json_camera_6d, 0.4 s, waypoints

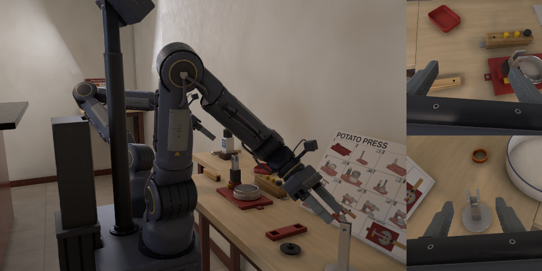R 306 183 833, 63 71 -32, -59 17 -79, 60. L 24 -4 1447, 76 59 28, 20 19 -96, 101. Base. Camera 500, -2 -98 -20
{"right": {"position": [0.306, 0.183, 0.833], "rotation": [0.505, -0.688, -0.522, -0.589, 0.168, -0.791], "gripper": 0.060}, "left": {"position": [0.024, -0.004, 1.447], "rotation": [0.618, -0.786, -0.022, 0.204, 0.187, -0.961], "gripper": 0.101}, "base": [0.000, 0.000, 0.000]}

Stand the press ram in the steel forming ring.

{"right": {"position": [0.306, 0.185, 0.834], "rotation": [0.504, -0.688, -0.522, -0.588, 0.170, -0.791], "gripper": 0.050}, "left": {"position": [0.024, -0.004, 1.447], "rotation": [0.618, -0.786, -0.022, 0.204, 0.187, -0.961], "gripper": 0.101}, "base": [0.000, 0.000, 0.000]}
